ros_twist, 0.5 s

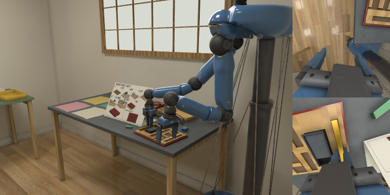R 577 29 35, 0 0 -100, 93 -38 0, 16. L 305 377 123, 14 -8 -99, -47 -88 1, 94. Base. Camera -161 1503 654, 45 -86 -25, -89 -46 -2

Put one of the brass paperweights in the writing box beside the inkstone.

right_twist: {linear: {x: 0.000, y: 0.000, z: -0.007}, angular: {x: 0.00, y: 0.00, z: 0.00}}
right_gripper: {position: 0.000}
left_twist: {linear: {x: 0.000, y: 0.000, z: 0.000}, angular: {x: 0.00, y: 0.00, z: 0.00}}
left_gripper: {position: 0.094}
cmd_vel: {linear: {x: 0.000, y: 0.000}, angular: {z: 0.000}}
